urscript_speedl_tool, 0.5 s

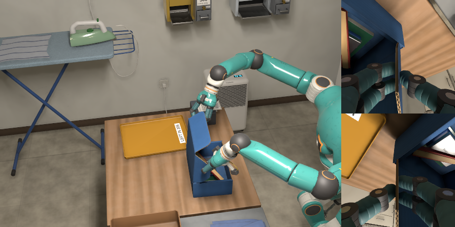R 60 1219 1505, -42 82 -39, 75 8 -65, 0, tips 0 -9 145, 12 7 146, -12 6 146. L 82 1217 1219, -48 82 31, -65 -9 -76, 0, tips 0 9 145, 12 -8 145, -12 -5 146. Base. Camera 2197, -3 61 79, 100 4 0

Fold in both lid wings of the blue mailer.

speedl(in_tool([-0.027, 0.060, 0.017, 0.20, -0.26, 0.67]), a=5) # right
rq_move(255) # right
set_thumb([0.000, 0.000, 0.000]) # right
set_index([0.000, 0.000, 0.000]) # right
set_middle([0.000, 0.000, 0.000]) # right
speedl(in_tool([-0.028, -0.059, 0.018, -0.20, -0.29, -0.67]), a=5) # left
rq_move(255) # left
set_thumb([0.000, 0.000, 0.000]) # left
set_index([0.000, 0.002, -0.001]) # left
set_middle([0.000, -0.003, 0.002]) # left
set_base([0.000, 0.000, 0.000])
